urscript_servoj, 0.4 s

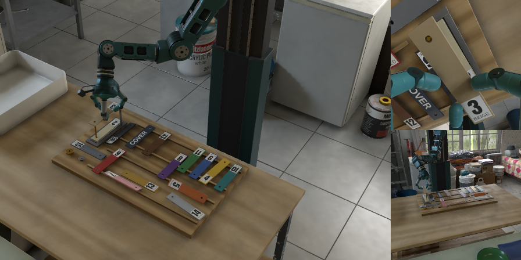R joints 49 23 77 38 -87 109, 427 -291 113, 0 1 -100, -90 -43 0, 41, tips 0 -30 136, 26 15 136, -23 13 136. Torso joints 841. Base. Camera 1652 707 1326, -69 -35 -64, -48 88 3
servoj([0.8482, 0.4025, 1.3360, 0.6675, -1.5269, 1.8996])
rq_move(184)
set_thumb([0.000, -0.030, 0.136])
set_index([0.026, 0.015, 0.136])
set_middle([-0.023, 0.013, 0.136])
set_torso([0.841])
set_base([0.000, 0.000, 0.0000])

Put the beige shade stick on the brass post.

servoj([0.8497, 0.4027, 1.3197, 0.6695, -1.5158, 1.8883])
rq_move(210)
set_thumb([0.000, -0.029, 0.137])
set_index([0.020, 0.012, 0.134])
set_middle([-0.020, 0.011, 0.134])
set_base([0.000, 0.000, -0.0001])
